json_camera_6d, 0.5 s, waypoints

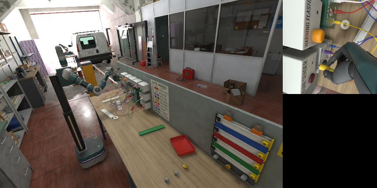R -295 -208 1869, 21 -2 98, 36 93 -6, 3, tips 15 33 124, 16 58 126, 7 44 65, -10 42 58, -22 41 52. Base. Camera 1763, -11 -89 -44
{"arm": {"position": [-0.295, -0.208, 1.869], "rotation": [0.909, -0.364, -0.204, 0.359, 0.931, -0.063], "gripper": 0.003, "thumb": [0.015, 0.033, 0.124], "index": [0.016, 0.058, 0.126], "middle": [0.007, 0.044, 0.065], "ring": [-0.010, 0.042, 0.058], "little": [-0.022, 0.041, 0.052]}, "base": [0.000, 0.000, 0.000]}

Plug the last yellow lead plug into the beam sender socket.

{"arm": {"position": [-0.284, -0.208, 1.873], "rotation": [0.914, -0.325, -0.243, 0.313, 0.946, -0.089], "gripper": 0.000, "thumb": [0.016, 0.040, 0.123], "index": [0.017, 0.052, 0.124], "middle": [0.007, 0.044, 0.064], "ring": [-0.010, 0.042, 0.058], "little": [-0.022, 0.041, 0.052]}, "base": [0.000, 0.000, 0.000]}
